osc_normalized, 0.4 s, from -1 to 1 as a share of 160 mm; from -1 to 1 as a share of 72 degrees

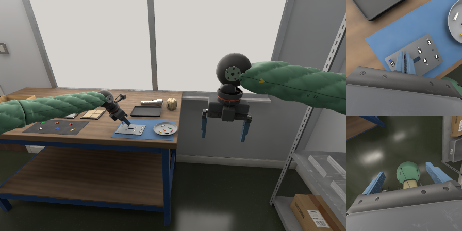R 639 -49 230, 0 0 -100, 0 -100 0, 110. L 970 448 30, 39 -31 -87, -62 -79 0, 4. Camera 154 20 552, 87 17 -47, 19 -98 0

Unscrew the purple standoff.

[0.000, -0.001, 0.001, 0.000, 0.000, -0.001, -1.00, -0.001, -0.014, -0.001, 0.001, -0.004, 0.405, 1.00]
